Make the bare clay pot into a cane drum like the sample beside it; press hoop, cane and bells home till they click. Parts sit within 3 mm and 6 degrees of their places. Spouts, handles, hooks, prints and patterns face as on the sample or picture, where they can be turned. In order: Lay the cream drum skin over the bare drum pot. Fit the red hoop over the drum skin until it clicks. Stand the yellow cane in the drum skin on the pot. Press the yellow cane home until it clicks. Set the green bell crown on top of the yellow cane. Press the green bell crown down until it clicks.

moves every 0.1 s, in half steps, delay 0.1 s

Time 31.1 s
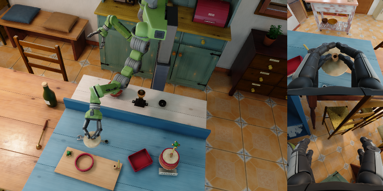C551 R423820659441575468424462553126t518426647i518574647m482574647r482426647e524815666 L455773399495548412400501506000t518508646i518495646m482484646r482516646e490785510

L456440587502508499500
L459444590502506499500
L465450595502506499500i500503499
L466456598502508499500
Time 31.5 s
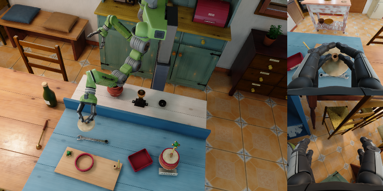C551 R423820659441575468424462553126t518426647i518574647m482574647r482426647e524815666 L445762418491548413401501511000t518508646i518495646m482484646r482516646e485783517

L472462603502506499500e480502541
L478466607502506499500e482504544
L483472610502506499500i500504498e487506549
L487478610502506499500
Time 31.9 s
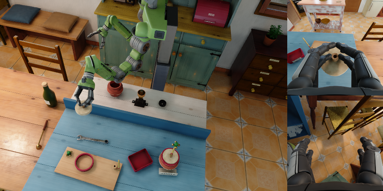C551 R423820659441575468424462553126t518426647i518574647m482574647r482426647e524815666 L439754440486549414401502517000t518508646i518494646m482484646r482516646e482784526

L494486612502504499500
L497490613502504499500
L497492613502504499500
L499492614502506499500
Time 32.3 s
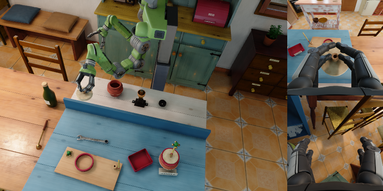C551 R423820659441575468424462553126t518426647i518574647m482574647r482426647e524815666 L437751466482549415402502522000t518508646i518495646m482484646r482516646e482786541

L499494614
L499494614502504499500i500503499
L499498614502504499500
L501502612502504499500
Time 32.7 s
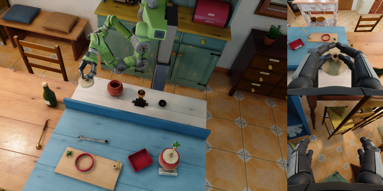C551 R423820659441575468424462553126t518426647i518574647m482574647r482426647e524815666 L436750488479549416403501525000t518508646i518495646m482484646r482516646e484787551

L504510611502504499500
L506518610501504497500i500504498
Re500498500 L511534606501504497500e532522548
L514548601
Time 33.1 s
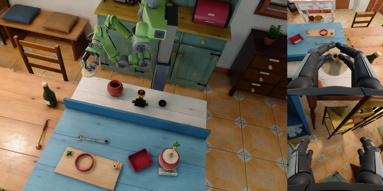C551 R423820659441574468424462553126t518426647i518574647m482574647r482426647e524815666 L437753511476550417404502529000t518508646i518495646m482484646r482516646e490788564

L518564589502502499500
L523576579
L527588565
L528594556
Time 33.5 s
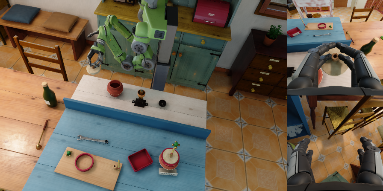C551 R423820659441574468424463553126t518426647i518574647m482574647r482426647e524815666 L442770531474550417405502531000t518508646i518495646m482484646r482516646e505798570

L526594550i500503499
L524590545
L520574533
L516554522
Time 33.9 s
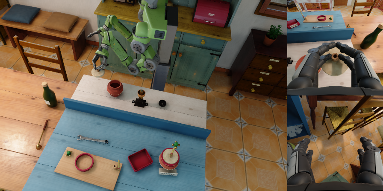C551 R423820659441574468424463553126t518426647i518574647m482574647r482426647e524815666 L446786540474550417405502531000t518508646i518495646m482484646r482516646e515803568

L508528510i500504498
hold
L502500499
hold
